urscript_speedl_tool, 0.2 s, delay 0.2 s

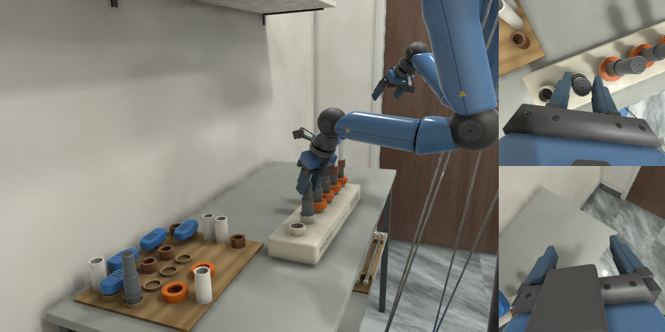R 535 172 1594, -23 71 67, 94 0 33, 94. L 150 370 1088, -24 89 38, 85 0 53, 37. Base. Camera 542, -1 27 96, 100 5 0

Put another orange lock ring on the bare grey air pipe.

speedl(in_tool([0.000, 0.000, 0.000, 0.00, 0.00, 0.00]), a=5) # right
rq_move(0) # right
speedl(in_tool([0.036, -0.001, -0.081, 0.00, 0.00, 0.00]), a=5) # left
rq_move(154) # left
set_base([0.000, 0.000, 0.00])
